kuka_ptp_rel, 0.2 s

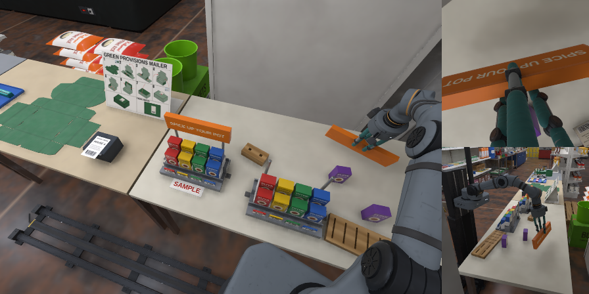R joints 28 -30 62 50 -15 63 -40, 765 -41 127, 23 3 -97, 41 -91 6, 35. Torso joints 791. Base. Camera 2 207 816, 50 31 -81, 52 -85 0

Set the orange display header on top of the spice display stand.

PTP_REL {A1 1.91, A2 -4.51, A3 -8.17, A4 8.30, A5 -0.99, A6 1.01, A7 16.77}
GRIP(27.6)
